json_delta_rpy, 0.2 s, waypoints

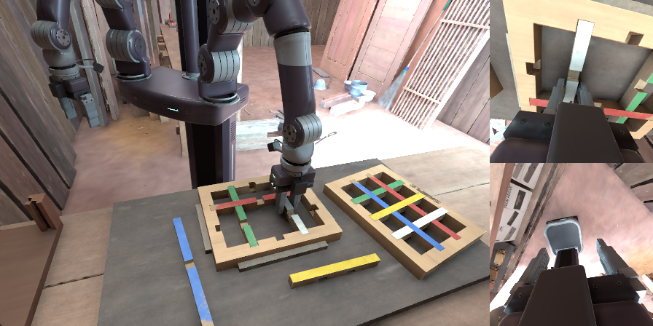R 325 -129 163, 0 0 -100, 0 -100 0, 94. L 247 508 48, 1 -1 -100, 71 -71 1, 28. Base. Camera 724 614 520, -73 -35 -58, -46 89 4

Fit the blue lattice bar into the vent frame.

{"right": {"position": {"x": 0.0, "y": 0.0, "z": -0.1}, "rotation": {"roll": 0.1, "pitch": 0.0, "yaw": 0.0}}, "left": {"position": {"x": 0.1, "y": 0.2, "z": 17.8}}, "base": {"forward": -0.1, "left": 0.0, "turn_left": 0.0}}
